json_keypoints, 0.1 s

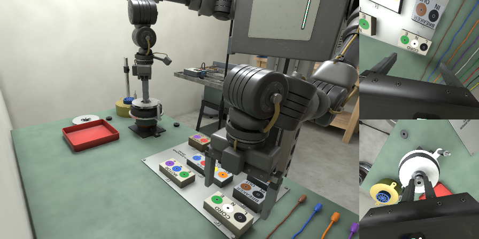R 451 -340 1009, 0 0 -100, 67 74 0, 23. L 640 153 959, 0 0 -100, 0 100 0, 110. Base. Camera 956 278 1253, -69 -60 -40, -67 74 3
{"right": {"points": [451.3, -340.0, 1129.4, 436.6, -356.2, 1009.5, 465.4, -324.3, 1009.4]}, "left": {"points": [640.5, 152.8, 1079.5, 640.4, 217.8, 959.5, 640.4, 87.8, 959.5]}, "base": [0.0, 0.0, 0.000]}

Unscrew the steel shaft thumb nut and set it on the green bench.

{"right": {"points": [450.8, -339.5, 1130.2, 432.2, -359.6, 1010.3, 468.8, -319.8, 1010.1]}, "left": {"points": [640.4, 153.3, 1079.4, 640.4, 218.3, 959.4, 640.4, 88.3, 959.4]}, "base": [-0.2, 0.0, 0.000]}
